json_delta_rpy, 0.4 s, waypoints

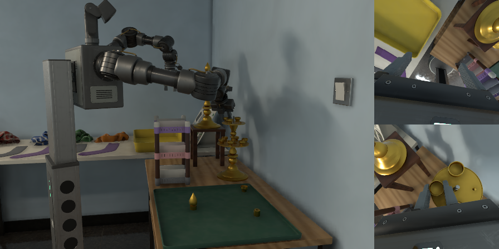R 661 -241 308, 53 35 -77, 55 -83 0, 30. L 587 243 438, 0 0 -100, 0 -100 0, 110. Base. Camera -355 -1553 545, 50 85 -16, 86 -51 0

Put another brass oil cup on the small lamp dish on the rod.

{"right": {"position": {"x": 0.1, "y": -0.1, "z": 0.0}, "grip": 0.38}, "left": {"position": {"x": -0.1, "y": 0.3, "z": 0.0}}}
